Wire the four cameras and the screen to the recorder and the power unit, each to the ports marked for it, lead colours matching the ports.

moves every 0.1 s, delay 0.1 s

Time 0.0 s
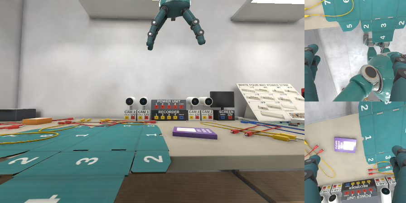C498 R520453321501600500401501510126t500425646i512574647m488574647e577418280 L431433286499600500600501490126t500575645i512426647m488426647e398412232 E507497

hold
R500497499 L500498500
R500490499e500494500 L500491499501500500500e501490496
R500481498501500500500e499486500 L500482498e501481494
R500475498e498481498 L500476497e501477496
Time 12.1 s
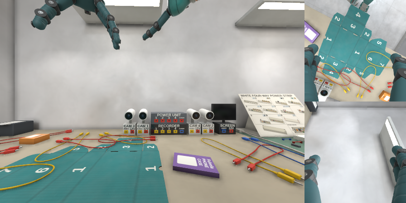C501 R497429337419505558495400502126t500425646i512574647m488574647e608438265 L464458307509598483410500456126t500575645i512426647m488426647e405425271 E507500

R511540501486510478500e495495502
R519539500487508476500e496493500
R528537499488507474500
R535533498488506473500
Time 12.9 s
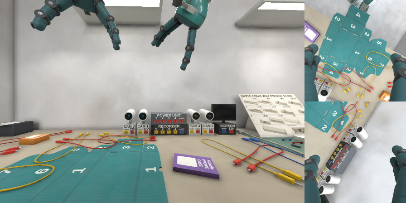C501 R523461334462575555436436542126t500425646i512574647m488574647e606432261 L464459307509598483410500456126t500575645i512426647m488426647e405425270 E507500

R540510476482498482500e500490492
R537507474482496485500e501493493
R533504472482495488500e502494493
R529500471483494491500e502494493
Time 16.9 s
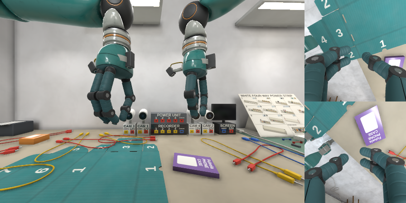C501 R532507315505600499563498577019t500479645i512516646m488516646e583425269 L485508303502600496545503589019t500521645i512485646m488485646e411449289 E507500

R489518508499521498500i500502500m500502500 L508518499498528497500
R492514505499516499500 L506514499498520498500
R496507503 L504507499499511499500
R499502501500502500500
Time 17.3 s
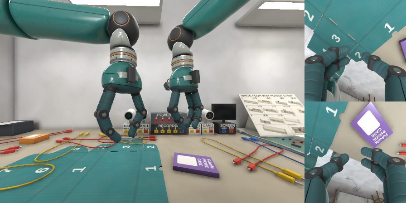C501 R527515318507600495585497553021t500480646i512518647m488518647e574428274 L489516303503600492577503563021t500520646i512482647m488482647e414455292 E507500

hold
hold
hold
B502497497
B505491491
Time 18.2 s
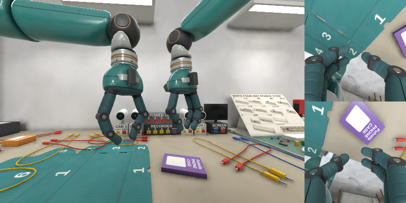C501 R527516318507600495586497552021t500480646i512519647m488519647e576429275 L489516303503600492579503561021t500520646i512482647m488482647e417456294 E507500

B517467470
B518465468
L501500500 B519465467
B518466468
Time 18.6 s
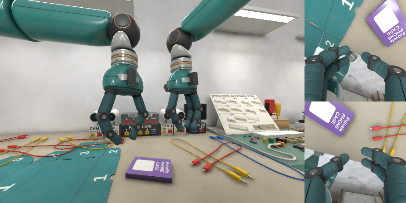C501 R527516318507600495586497552021t500480646i512519647m488519647e577429275 L489516303503600492579503561021t500520646i512482647m488482647e418456294 E507500

B517469470
B515472473
B513476477
B511481482
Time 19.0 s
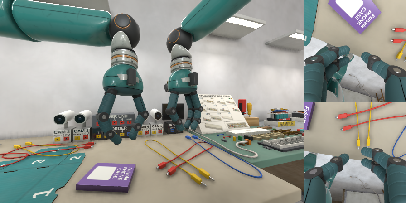C501 R527516318507600495586497552021t500480646i512519647m488519647e575428274 L489516303502600492579503561021t500520646i512482647m488482647e416456293 E507500

B508487487
B504492493
hold
hold
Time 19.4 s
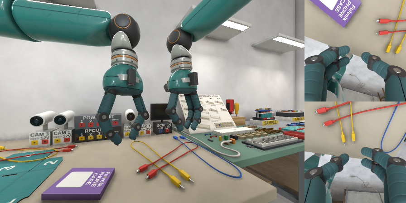C501 R527516318507600494586497552021t500480646i512519647m488519647e573428274 L489516303502600492579503561021t500520646i512482647m488482647e414456292 E507500

hold
hold
hold
hold
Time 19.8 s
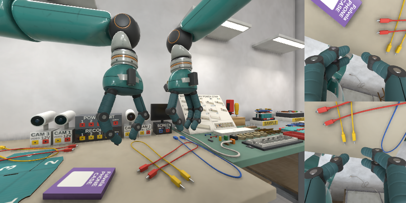C501 R527516318507600495586497552021t500480646i512519647m488519647e574429275 L489516303503600492579503561021t500520646i512482647m488482647e414456292 E507500

hold
hold
R499514501500499500500
R499530501
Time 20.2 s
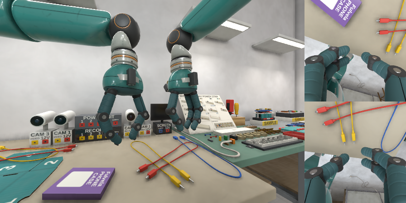C501 R526518318507600495585497552021t500480646i512519647m488519647e573430275 L489516303503600492579503561021t500520646i512482647m488482647e414456292 E507500

R499544501500499500500
R498549502500498501500e493524514
R498545501e492522512
R499535501
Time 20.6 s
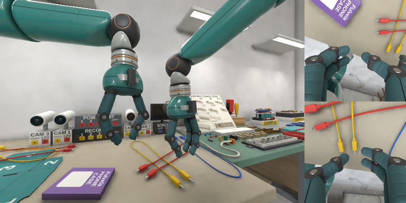C501 R526536319506600494584498554021t500480646i512519647m488519647e571437280 L489516303503600492579503561021t500520646i512482647m488482647e414456292 E507500

R500524500
R500514500
R500506500
hold
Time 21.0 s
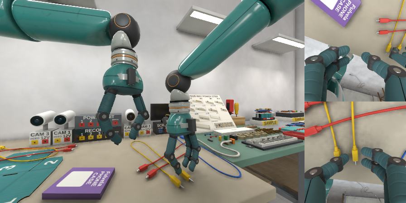C501 R526545319506600494584498554021t500480646i512519647m488519647e570444283 L489516303503600492579503561021t500520646i512482647m488482647e414456292 E507500

R500500500
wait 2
R500502500
R500504500
R500506500
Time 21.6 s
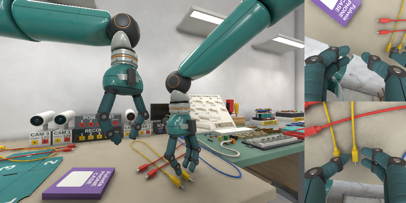C501 R526546319506600495584498554021t500480646i512519647m488519647e570444283 L489516303503600492579503561021t500520646i512482647m488482647e414456292 E507500

R500506500
R500506500
R500505501
R500500500
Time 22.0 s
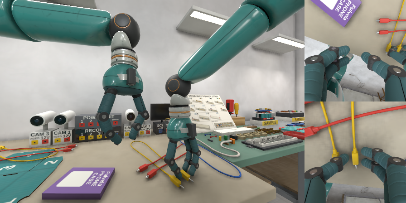C501 R526548319506600495584498554021t500480645i512519646m488519647e569446284 L489516303503600492579503561021t500520646i512482647m488482647e414456292 E507500

hold
hold
hold
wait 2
Rt500501500m500499500
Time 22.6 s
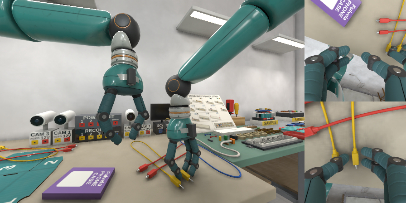C501 R526548319506600495584498554021t500480646i512518646m488519647e569446284 L489516303503600492579503561021t500520646i512482647m488482647e414456292 E507500

R501501500503500501500t500505500i500495500m500495500
R501502499505500502500
R501502498t500505500m500495500
R501501499501500500500t500505500i500495500m500495500
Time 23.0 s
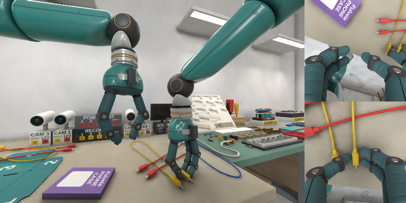C501 R526548318504600499584497554012t500485645i512514646m488514647e571444283 L489516303503600492579503561021t500520646i512482647m488482647e414456292 E507500

R501497500t500505500i500495500m500495500
R501491500500500500500t500501500i500495500m500495500 L501500501
R501482501t500505498i500497499m500496499 L509500503
R502476503t500513494i500491496m500491496 L517500505500501500500
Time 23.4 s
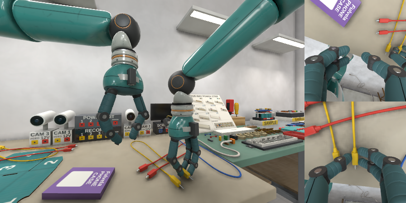C501 R526544319504600499584497554009t500486646i512512647m488511647e572441282 L490516304503600492579503561021t500520646i512482647m488482647e416456293 E507500

R506470511t500521489i500486493m500486493 L525501508500502500500
R511465520499500499500t500521489i500485493m500485493e506490494 L531501510500502500500
R515468526498500499500t500521489i500484492m500484492e504496497 L533501511500502500500
R517473531498500499500m500484493e501503501 L532502511
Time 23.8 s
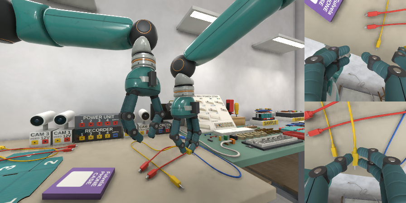C501 R529532325505600499584497554006t500488645i512511647m488511647e574438280 L501516307502600492581503559021t500520646i512482647m488482647e425457296 E507500

R519479535498500499500e497511506 L532502511501502500500
R519484537498500499500i500484493e492514507 L532501511
R517489531499500499500 L527500509500502499500
R513493523 L519501506
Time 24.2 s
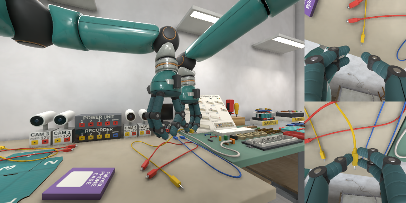C501 R537523340506600495584498554006t500488645i512511646m488511646e573442282 L515517312502600492582503557021t500520646i512482647m488482647e440458299 E507500

R507496512500500499500 L510500503
R502499504
hold
hold
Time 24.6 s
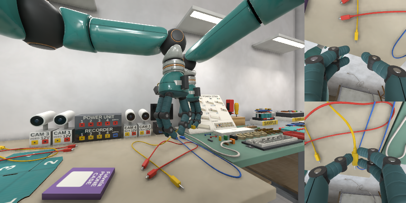C501 R540522345507600495584497554006t500488645i512511646m488511646e571446284 L519517314502600492583503556021t500520646i512482647m488482647e445459299 E507500

L500511500
L500522500
L500531499500501500500e500513502
L499536499e501515502
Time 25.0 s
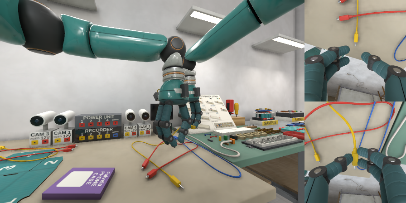C501 R540522345507600495584497554006t500488645i512511646m488511646e571446283 L519525313502600492583503555021t500520646i512482647m488482647e445463300 E507500

L499539500e501519502
L500538500
L501532500
L500525500
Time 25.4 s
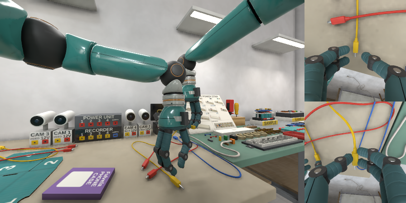C501 R540522345507600495584497554006t500488645i512511646m488511646e571446283 L519542313502600492583503555021t500520646i512482647m488482647e446472301 E507500

L500517499
L500510500501501500500
L500505500
hold
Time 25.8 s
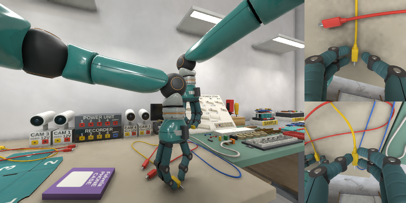C501 R540522345507600495584497554006t500488645i512511646m488511646e570446283 L519547314502600493584502554020t500519645i512482647m488482647e446475301 E507500

hold
L498502501t500496500i500505500m500505500
L497502502
L497502502t500496500i500505500m500505500
R500499500500498500500 L498501501t500496500i500505500m500506500
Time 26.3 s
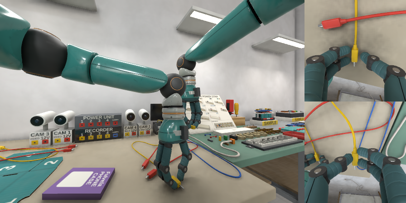C501 R540522345507600495584497554006t500488645i512511646m488511646e570446284 L518547314502600493584502554014t500516645i512485647m488486647e446475301 E507500

R500496497500492500500 L499497501t500496500i500505500m500505500
R500492493500484500500 L499491500t500498500i500505500m500506500
R501488489499476500500 L498480500500496500500t500496498i500503498m500504498
R501485486499471500500 L496472501500490500500t500488495i500508496m500509496e493482499
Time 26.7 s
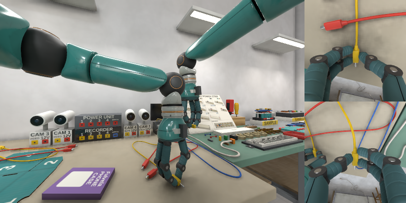C501 R540519342508600496573497568006t500488645i512511646m488511646e574443282 L518544314502600492583502555009t500515646i512489647m488489648e445472301 E507500

R501484486500469499500 L490464502500480500500t500480490i500513493m500514493e485476498
R500485486499469499500 L485459502499470499500t500479489i500515493m500515492e478474497
R500485485499468499500 L482461503499464499500i500516493m500516492e475476496
R500484486499468499500e512486490 L482466504500463500500t500480490e476478494
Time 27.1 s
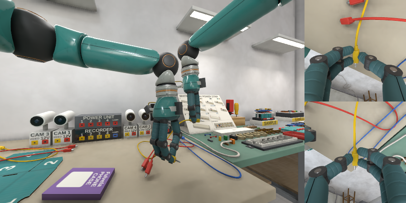C501 R540513336510600499534498594006t500488645i512511646m488511646e580437278 L513528315506600493558502581006t500513645i512489646m488490646e436461299 E507500

R501485486499469499500e511488490 L483470503500464500500m500516493e478480493
R501484486499469499500e513490490 L483472502500464499500e478480492
R501485486499469499500e514492490 L482475502500463500500e479481491
R501485486500469499500e515492489 L482475503500463500500e482480490
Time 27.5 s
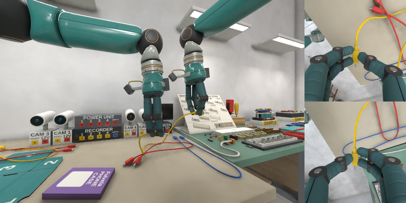C501 R541506331511599502492498600006t500488645i512511646m488511646e584433275 L506516316510599497514501599006t500513644i512489646m488490646e429455297 E507500

R502485486500468499500e514492489 L483475503501464500500
R502486485499468499500e515494489 L483477502501464500500
R501484486500469499500e514494489 L483477503501463500500
R500484486500469499500 L483478503501463500500
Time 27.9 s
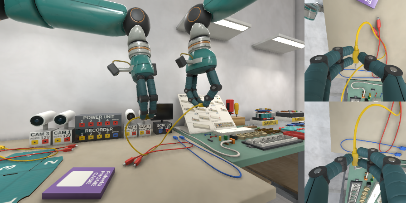C501 R542500325510599507446499584006t500488645i512511646m488511646e590429270 L498505317511599504459501591006t500513644i512489646m488490646e421446292 E507500

R501486486500469499500 L483479502501464500500
R502485486500469499500t500518492i500485493m500486493 L484479502501464500500
R502485486500468499500t500514494i500488495m500489495e514496488 L484479503501463500500
R502485486500469499500 L484480503501465500500
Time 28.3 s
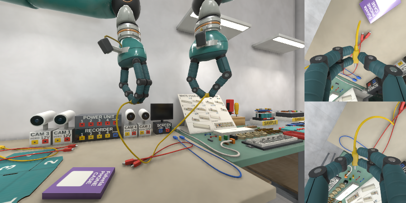C501 R542492318506599512410500544006t500488645i512511646m488511646e598428264 L490494318507599511413500549006t500513644i512489646m488490646e415438286 E507500

R501487488500475500500 L486483502501470500500e496487491
R501492492500482500500 L490489501500478501500e500488493
R500496497500490500500 L495494502500488501500e501494497
R500499499
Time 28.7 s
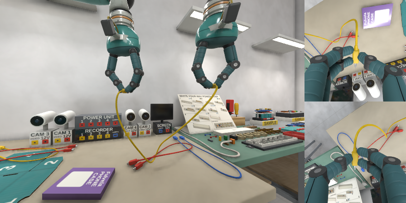C501 R542487314502599514401500513006t500488645i512511646m488511646e602427262 L485488319502599514401500513006t500513644i512489646m488490646e414434283 E507500

hold
R500500500500500500500
hold
hold
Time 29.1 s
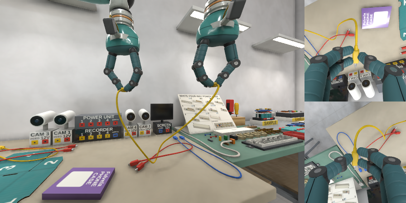C501 R542487313501599514400500510006t500488645i512511646m488511646e602428261 L484488319501599514400500510006t500513644i512489646m488490646e414434283 E507500

hold
hold
hold
hold
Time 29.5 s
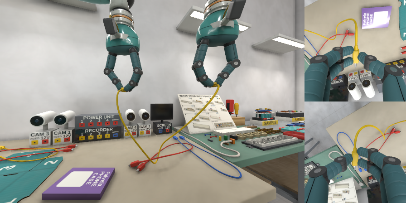C501 R542487313501599514400500510006t500488645i512511646m488511646e602428261 L484488319501599514401500510006t500513644i512489646m488490646e414434283 E507500

hold
hold
hold
hold
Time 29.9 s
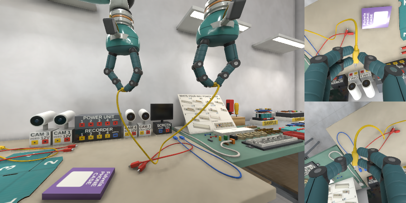C501 R542487313501599514401500510006t500488645i512511646m488511646e602428261 L484488319501599514401500510006t500513644i512489646m488490646e414434283 E507500

hold
hold
hold
hold
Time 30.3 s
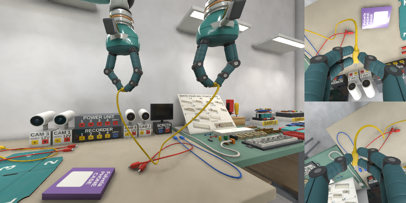C501 R542487313501599514401500510006t500488645i512511646m488511646e602428261 L484488319501599514401500510006t500513644i512489646m488490646e414434283 E507500

hold
hold
hold
B501500502
B506499512
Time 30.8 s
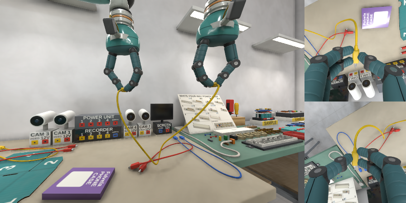C501 R542487313501599514401500510006t500488645i512511646m488511646e602428261 L484488319501599514401500510006t500513644i512489646m488490646e414434283 E507500

L500500500 B513497528
B521495543
B527494555
B531494563
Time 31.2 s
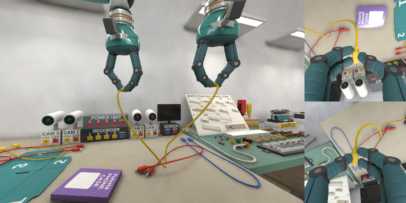C501 R542487313501599514401500510006t500488645i512511646m488511646e601428266 L484488319501599514401500510006t500513644i512489646m488490646e413434283 E507500

B533494567
B533494567
B530495563
B526495554
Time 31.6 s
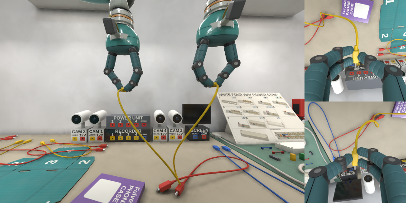C501 R542487313501599514401500510006t500488645i512511646m488511646e601427265 L484488319501599514401500510006t500513644i512489646m488490646e413434283 E507500

B520496543
B513497528
B505499512
hold
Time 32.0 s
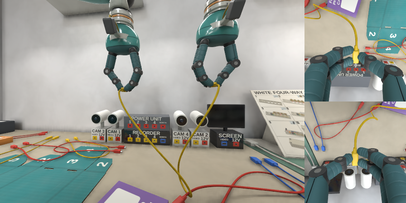C501 R542487313501599513401500510006t500488645i512511646m488511646e602427261 L484488319501599514401500510006t500513644i512489646m488490646e414434283 E507500

hold
hold
hold
hold
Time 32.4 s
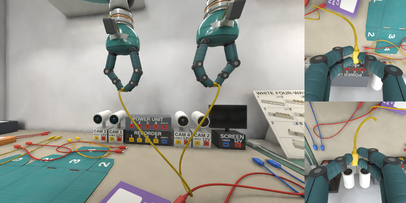C501 R542487313501599514401500510006t500488645i512511646m488511646e602428261 L484488319501599514401500510006t500513644i512489646m488490646e414434283 E507500

hold
hold
R500509505 L505509507
R500518511501499500500 L511520515
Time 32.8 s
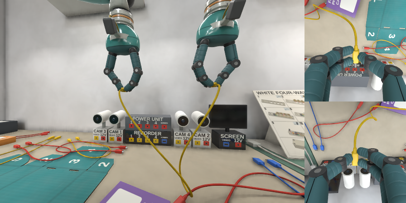C501 R542487313501599514401500510006t500488645i512511646m488511646e602428261 L484488319501599514401500510006t500513644i512489646m488490646e414434283 E507500

R500527516 L516530523500501500500
R500531519501499500500 L518534526
R500533520502499500500e495512512 L518536527
R500533519502499500500 L519536527
